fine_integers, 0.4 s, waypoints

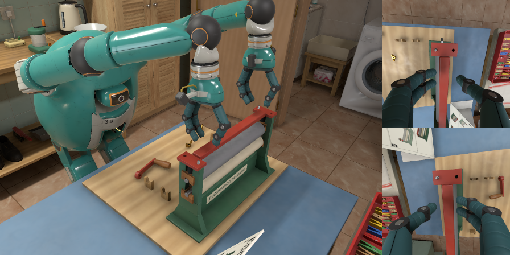R 668 -111 269, 12 -2 -99, -99 1 -12, 37, tips 0 -27 145, 12 27 146, -12 27 146. L 667 115 285, 14 -2 -99, 99 -1 14, 38, tips 0 28 146, 12 -27 147, -12 -27 147. Base. Camera 1036 -600 671, -55 65 -53, 75 66 3
66759,-11123,26912,-21555,21796,-1608,3695,0,-2731,14497,1152,2656,14637,-1151,2692,14635,66698,11526,28473,21577,21233,1376,3803,0,2823,14579,1152,-2688,14691,-1152,-2693,14693,0,0,0

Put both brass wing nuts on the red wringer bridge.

66776,-11159,26926,-21554,21803,-1597,3699,0,-2762,14504,1152,2600,14624,-1151,2704,14628,66729,11550,28413,21587,21241,1368,3745,0,2818,14585,1152,-2676,14697,-1152,-2681,14699,51,1,74
